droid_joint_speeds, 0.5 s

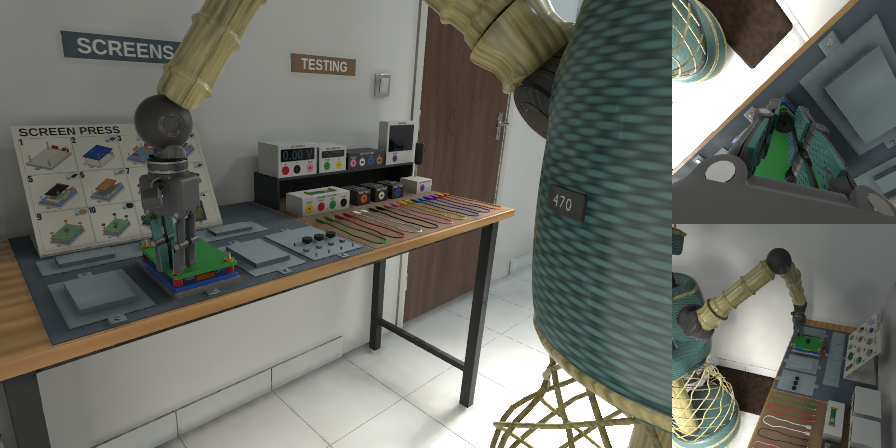R joints 137 24 8 111 -44 -34 -39, 687 -316 67, 0 0 -100, 92 -39 0, 21. Torso joints 621. Base. Camera 487 412 349, -10 -95 -29, -99 10 3

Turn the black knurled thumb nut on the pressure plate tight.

[0.00, 0.01, 0.00, 0.00, 0.00, -0.01, -0.01, 0.68, 0.000, 0.000, 0.000, 0.000]
